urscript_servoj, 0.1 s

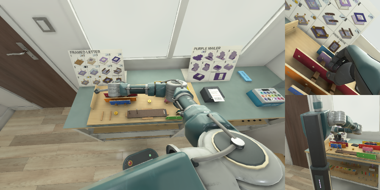R joints 57 21 -82 92 16 -78 84, 595 24 872, 12 1 -99, 98 -15 12, 12, tips 15 33 125, 21 60 126, 4 60 125, -12 61 122, -27 63 109. Torso joints 755. Base. Head -18 56. Camera 122 -24 1464, 53 -17 -83, -31 -95 0
servoj([0.9987, 0.3678, -1.4279, 1.6004, 0.2774, -1.3573, 1.4727])
rq_move(224)
set_thumb([0.015, 0.033, 0.125])
set_index([0.021, 0.060, 0.126])
set_middle([0.004, 0.060, 0.125])
set_ring([-0.012, 0.061, 0.122])
set_little([-0.027, 0.063, 0.109])
set_torso([0.755])
set_base([0.000, 0.000, 0.0000])
set_head([-0.3186, 0.9767])

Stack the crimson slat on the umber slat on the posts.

servoj([0.9825, 0.3581, -1.4339, 1.5737, 0.2589, -1.3349, 1.4790])
set_thumb([0.015, 0.034, 0.125])
set_index([0.021, 0.059, 0.126])
